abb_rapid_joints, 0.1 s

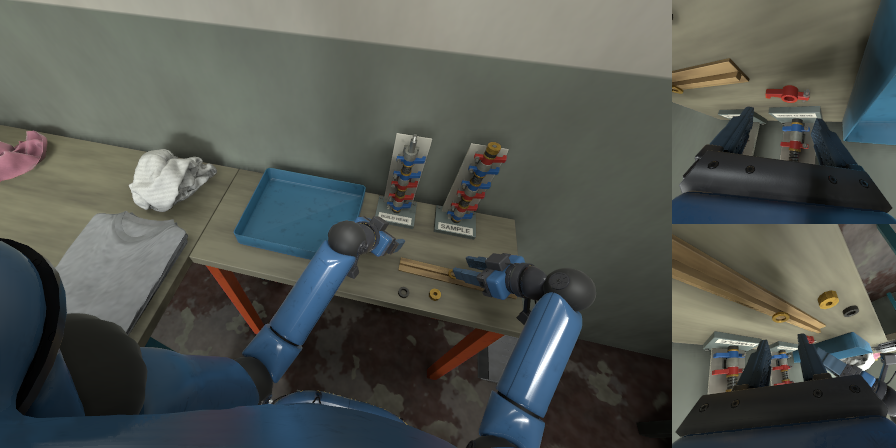R joints 19 1 111 42 -93 -61, 511 -203 73, 43 56 -71, -79 61 0, 39. L joints -22 5 105 5 -66 -7, 569 -2 63, 62 -34 -71, 49 87 0, 81. Torso joints 601. Base. Camera 100 17 756, 56 13 -82, 23 -97 0
T_ROB_R: MoveAbsJ [18.6,1.4,111.0,42.1,-93.5,-61.0], vmax, fine, tool0;
T_ROB_R: g_MoveTo 38.7;
T_ROB_L: MoveAbsJ [-22.0,4.9,105.2,5.4,-65.7,-7.3], vmax, fine, tool0;
T_ROB_L: g_MoveTo 81.5;
Set_torso [601.5];
Set_base [0.0,0.0,0.0];

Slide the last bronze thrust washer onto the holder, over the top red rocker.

T_ROB_L: MoveAbsJ [-22.1,5.4,101.6,5.5,-62.6,-7.5], vmax, fine, tool0;
